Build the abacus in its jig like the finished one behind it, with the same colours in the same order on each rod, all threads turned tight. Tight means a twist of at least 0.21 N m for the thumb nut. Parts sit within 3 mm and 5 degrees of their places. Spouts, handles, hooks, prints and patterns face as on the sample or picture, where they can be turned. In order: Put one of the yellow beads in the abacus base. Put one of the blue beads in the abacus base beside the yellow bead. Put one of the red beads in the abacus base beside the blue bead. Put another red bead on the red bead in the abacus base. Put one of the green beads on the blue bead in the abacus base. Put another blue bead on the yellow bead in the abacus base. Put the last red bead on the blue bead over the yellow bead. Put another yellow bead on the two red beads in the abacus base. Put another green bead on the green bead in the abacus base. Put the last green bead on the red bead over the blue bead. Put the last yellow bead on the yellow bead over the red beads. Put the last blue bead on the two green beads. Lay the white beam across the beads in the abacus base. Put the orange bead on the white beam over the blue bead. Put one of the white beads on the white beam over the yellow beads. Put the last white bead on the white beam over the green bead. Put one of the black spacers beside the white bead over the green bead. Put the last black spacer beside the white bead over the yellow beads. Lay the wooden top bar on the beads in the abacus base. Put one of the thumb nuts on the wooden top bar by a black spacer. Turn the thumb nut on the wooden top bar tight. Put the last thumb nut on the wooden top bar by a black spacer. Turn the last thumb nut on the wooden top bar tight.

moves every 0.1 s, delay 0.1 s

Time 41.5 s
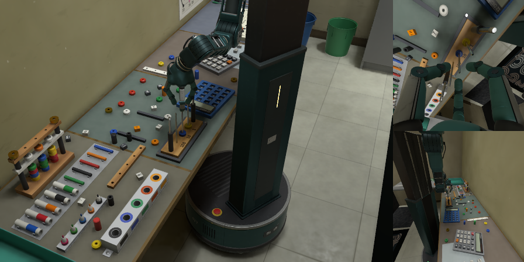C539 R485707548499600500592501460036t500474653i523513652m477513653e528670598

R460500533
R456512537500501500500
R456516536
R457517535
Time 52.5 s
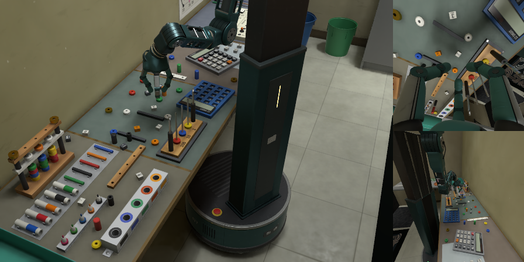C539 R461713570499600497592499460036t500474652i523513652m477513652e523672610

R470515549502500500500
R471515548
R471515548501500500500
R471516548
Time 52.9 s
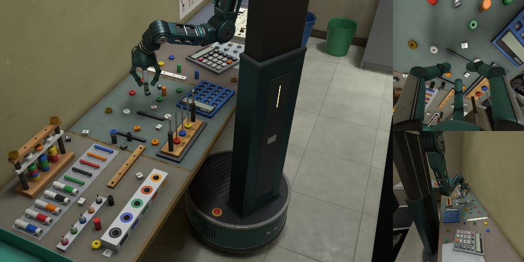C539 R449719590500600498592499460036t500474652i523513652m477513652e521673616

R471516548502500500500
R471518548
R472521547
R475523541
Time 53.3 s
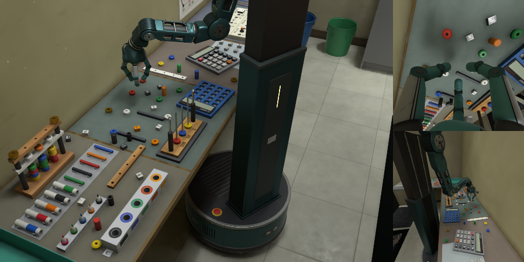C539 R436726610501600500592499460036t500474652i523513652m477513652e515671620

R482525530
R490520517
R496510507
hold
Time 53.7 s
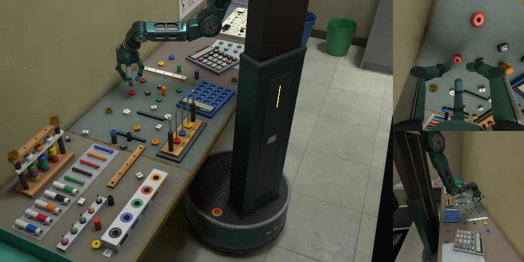C539 R430735621501600500592499460036t500474652i523513652m477513652e511670622

hold
hold
hold
R500511499
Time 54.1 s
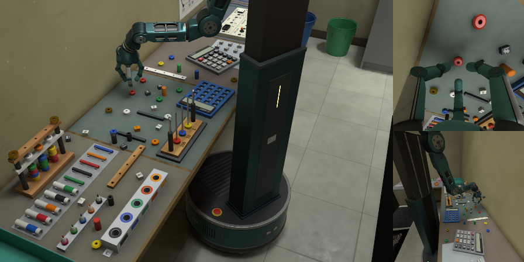C539 R430735621500600500592500460036t500474652i523513652m477513652e511670622

R500521499500501500500
R501526499
R500523499
R500521499
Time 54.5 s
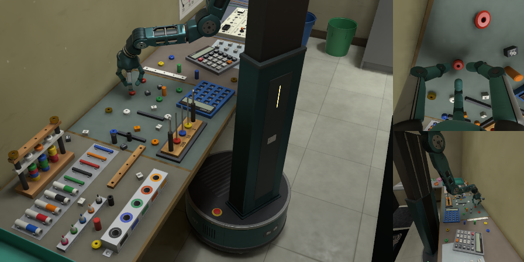C539 R430743620501600500591499459036t500474652i523513652m477513652e509669621

R500517500
R500510500
R500504500
hold
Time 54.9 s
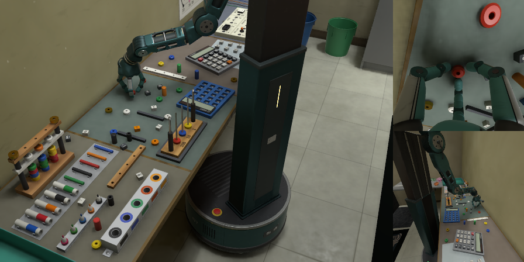C539 R430749620500600500591500459036t500474652i523513652m477513652e507669621

hold
Rt500502500i499499500m502499500
Rt500504500i497498500m504498500
hold
Rt500504500i497498500m504498500
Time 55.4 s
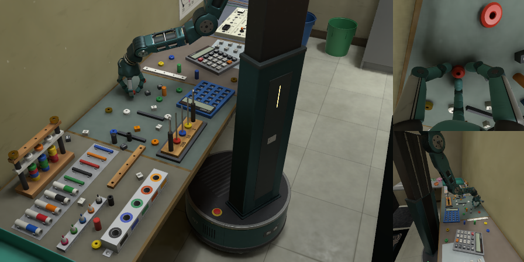C539 R430749620500600500591500459031t500477652i521512652m480512652e507669621

Rt500504500i497498500m504498500
Ri497498500m504498500
Rt500503500i497498500
Rt500502499i497498498m504498498
Rt500507497i490494495m510494495
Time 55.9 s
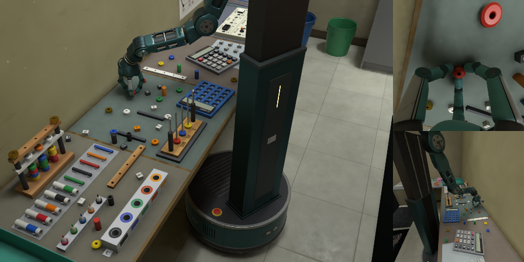C539 R430749620500600500591500459025t500480652i519511652m482510653e507669621

Rt500512494i484491491m516491491
Rt500513494m516491491
Rt500512494
hold
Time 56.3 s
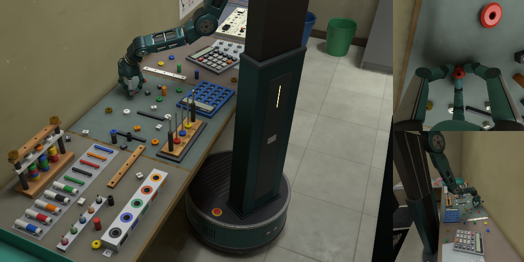C539 R430749620500600500591500459022t500481651i517510651m484509651e507669621

hold
R500497500
R500490500e501491500
R500482500e500482500
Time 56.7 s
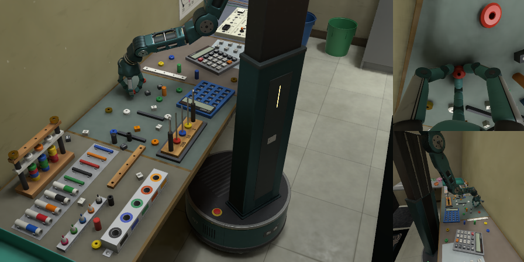C539 R430748620501600500591500459022t500481651i517510651m484509651e508668621

R500476500e500477500
R500476500e501478500
R500479500e501479500
R500486500e499481500
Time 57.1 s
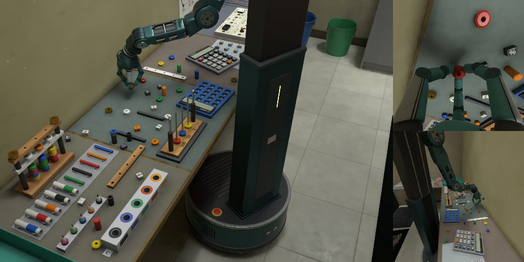C539 R430738620500600500591500459022t500481651i517510651m484509651e508659621

Re499489500
hold
hold
R500499500
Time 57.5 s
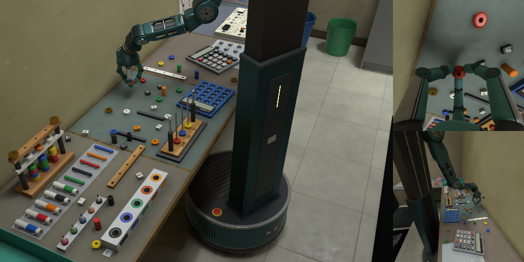C539 R430737620500600500591500459022t500481651i517510651m484509651e507656621

hold
R502495498
R506486491
R512478481
R519475469
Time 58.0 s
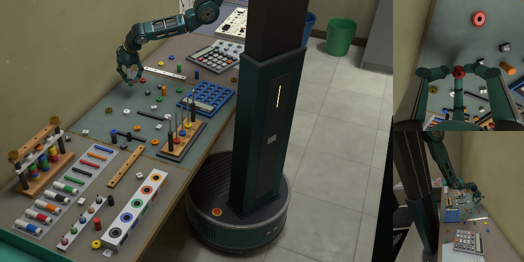C539 R431733618500600500591500459022t500481651i517510651m484509651e511658620

R525475460
R527477455499500500500
R528480454
R528483453499500500500
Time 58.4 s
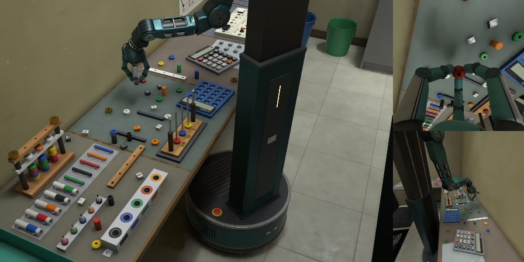C539 R441723602499600500591500459022t500481651i517510651m484509651e520660617

R529485453499500500500
R528485453498500500500
R528485453
R529485453498500500500
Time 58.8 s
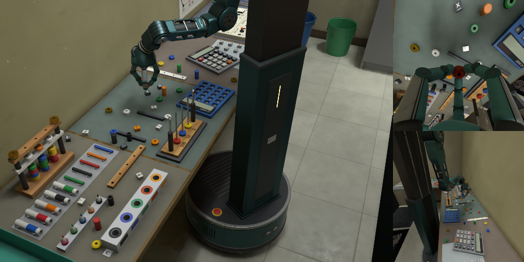C539 R453717583499600498591501459022t500481651i517510651m484509651e524661614

R529485452
R528486453498500500500
R528486453
R528486453
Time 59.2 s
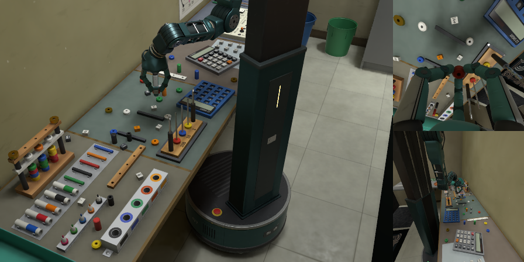C539 R465711563498600496591501459022t500481651i517510651m484509651e525660607

R528487452499499499500
R529489452
R527493456499500500500
R522502465
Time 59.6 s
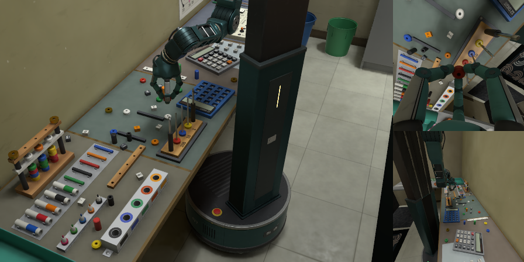C539 R477706544498600496592500460022t500481651i517510651m484509651e525656596

R514508477
R507507489
hold
hold
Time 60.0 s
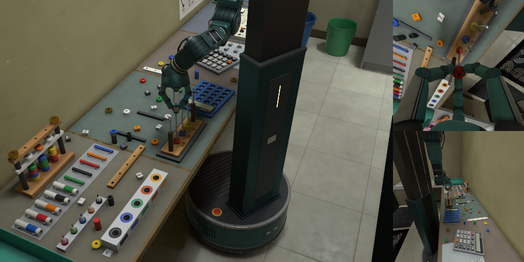C539 R483708535498600495591500459022t500481651i517510651m484509651e526655592

hold
hold
R499505500
R499511500
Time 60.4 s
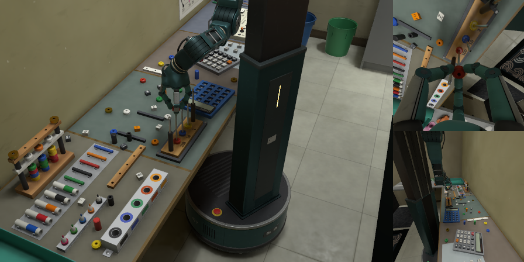C539 R483708535498600495591500459022t500481651i517510651m484509651e526655592

R499514501500500499500
R499515500
R500523500
R500534500
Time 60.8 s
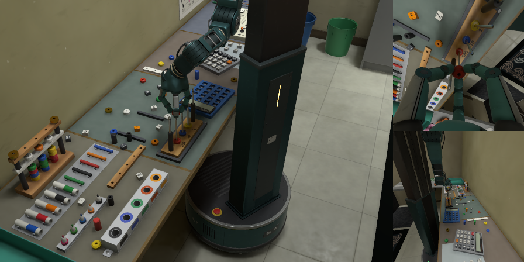C539 R482714535499600495591499459022t500481651i517510651m484509651e525654591

R500541501
R500542500
R500535500
R500525500
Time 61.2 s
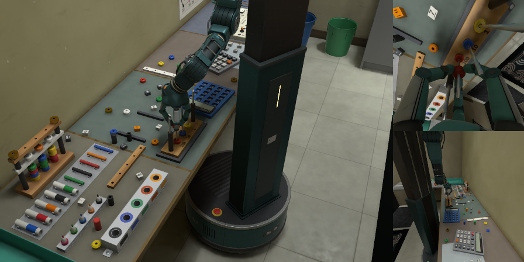C539 R482730535499600495591499459022t500481651i517510651m484509651e524653588

R500513501
hold
hold
hold
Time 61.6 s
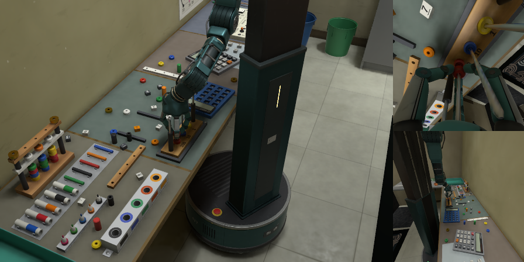C539 R482735535499600495591499459022t500481651i517510651m484509651e523652587

hold
Rt500508496i489493494m512493494
Rt500503499i496497498m504497498
Rt500499500i501500500m499500500
Rt500499500i501501500m499501500
Rt500498500i502501500m499501500
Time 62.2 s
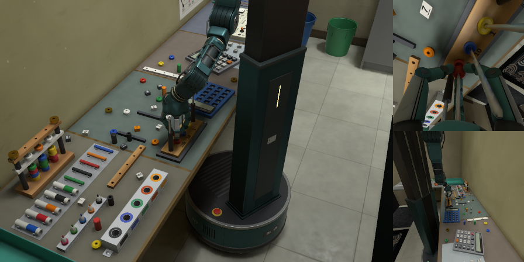C539 R482735535499600495591499459025t500480652i518511651m482510652e523652587

R500500500t500498500i502501500m499501500
Rt500497500i503502500m498501500
Ri501501500m498501499
hold
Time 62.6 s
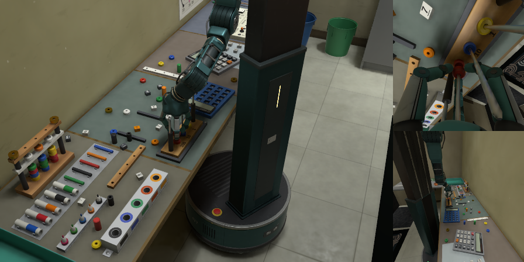C539 R482735535499600495591499459030t500477652i521512651m480511652e523652587

Rt500498500i501500500m498501500
Rt500498501i502501501m498501501
Rt500497501m498501501
R500497500
R500486500
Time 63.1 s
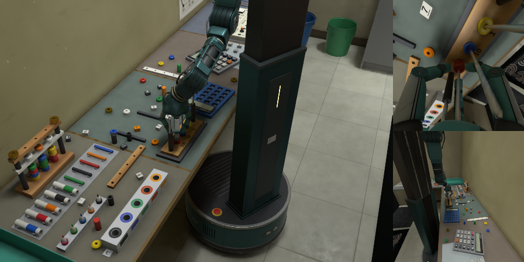C539 R482735535499600495591499459035t500474652i522513652m478513652e523652587

R500472500
R500456500501499501500
R500447501
R499444505
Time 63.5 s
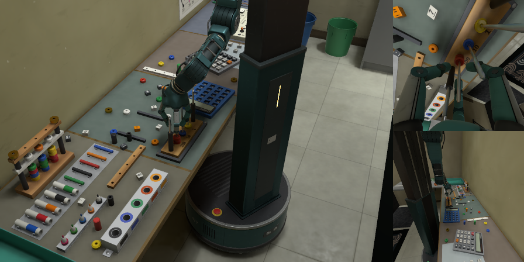C539 R482722535498600496592500460036t500474652i523513652m478513652e525654591

R496450513500501500500
R491472531
R486497547501502499500
R484514556502503499500
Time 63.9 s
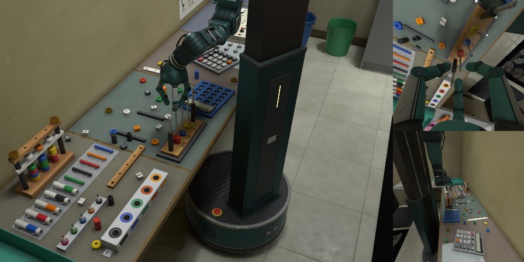C539 R480706544498600495591500459036t500474652i523513652m478513652e527658600

R483518556
R484520555502502499500
R484520554502502499500
R484521553502502500500
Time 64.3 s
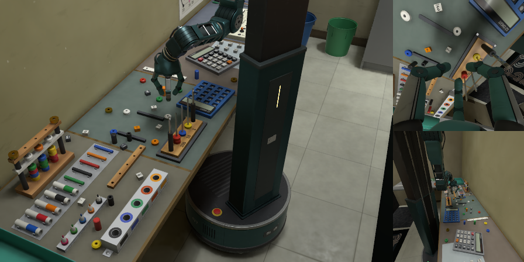C539 R473713566499600497590499456036t500474652i523513652m478513652e530661613

R484521553502502500500
R484521554502503500500
R484521554
R484523553501502500500
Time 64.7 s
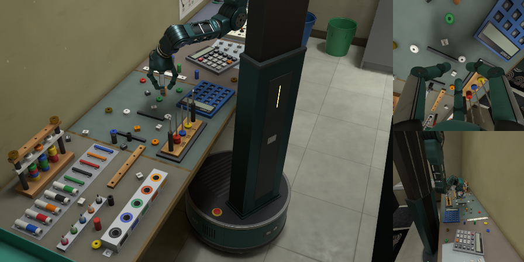C539 R466722588500600499588500453036t500474652i523513652m478513652e534663621

R486525549501502500500
R489527538
R492526526501501501500
R496517512
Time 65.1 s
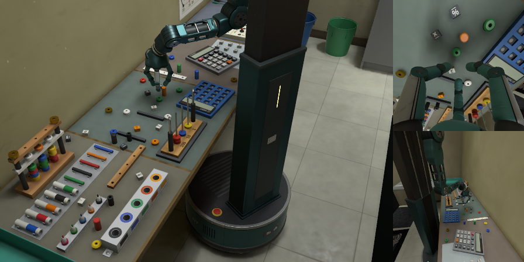C539 R461732607501600500587499451036t500473652i523513652m478513652e535663623

R499507504
R500501500
hold
hold
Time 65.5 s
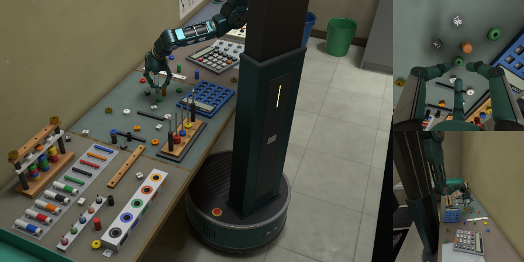C539 R460735609500600501587500451036t500473652i523513652m478513652e535663623

R500510500
R501520500500501500500
R501525501
R500523500
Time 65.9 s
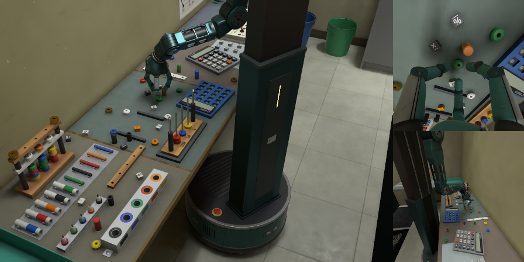C539 R460742609500600501587500450036t500473652i523513652m478513652e533663623

R500520500
R500517500499500500500
R501510500
R500504500
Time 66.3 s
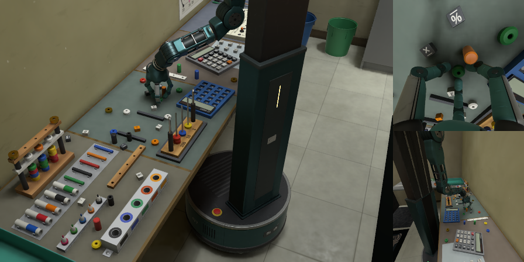C539 R460749609500600500587500450036t500473652i523513652m478513652e531662622

hold
hold
R500499500t500503500i498499500m502499500
Rt500505500i496498500m504498500
Rt500505500
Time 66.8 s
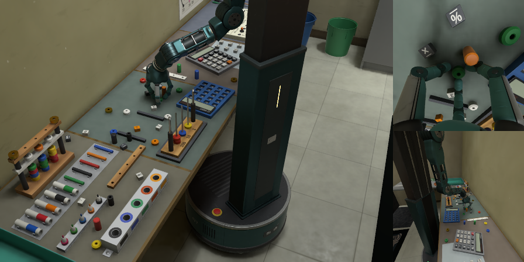C539 R460749609500600500587500450034t500475652i522513652m478513652e531662622

Rt500505500i496498500m504498500
Rt500502500i498499500m502499500
Rt500504498i494497498m505497498
Rt500509496i488493494m512493494
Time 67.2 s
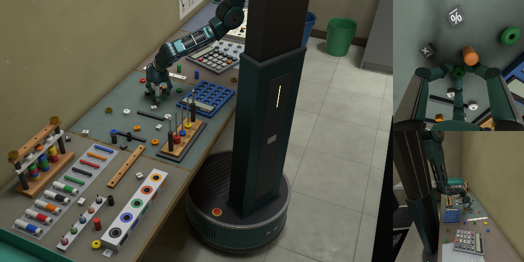C539 R460749609500600500587500450026t500479653i519511653m481511653e531662622

Rt500514493i482490490m518490490
Rt500513494
Ri484491491m516491491
hold
